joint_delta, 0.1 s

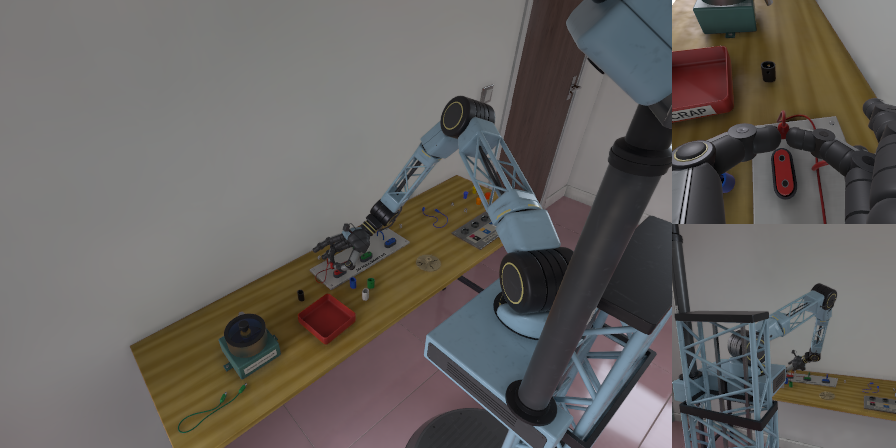R joints 32 63 26 101 52 42 -55, 728 87 70, 13 82 -56, 98 -17 -2, 4, tips 0 -15 158, 30 93 177, 0 12 161, -30 93 177. Torso joints 586. Base. Camera -171 717 1051, 65 -48 -59, -62 -79 -5

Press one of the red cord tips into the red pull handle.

R500500500500500500500496t500506496i500501499m500490494r500501499 B500500500
